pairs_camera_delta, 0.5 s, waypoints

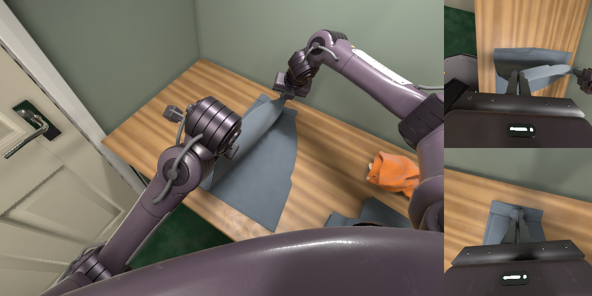R 229 -189 799, 4 16 99, 96 26 -8, 6. L -12 3 523, 0 17 99, 55 -83 14, 4. Base. Head -14 57. Camera 1494, 0 -54 -84

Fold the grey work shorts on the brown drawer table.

R: position x=+3 y=+1 z=-2 rotation rx=+0.1 ry=+0.0 rz=+0.1 grip=+2 | L: position x=+3 y=+1 z=-3 rotation rx=+0.2 ry=-0.1 rz=+0.1 grip=-3 | base forward=+0 left=+0 turn_left=+0.0 | head pan=+0.0 tilt=-0.1
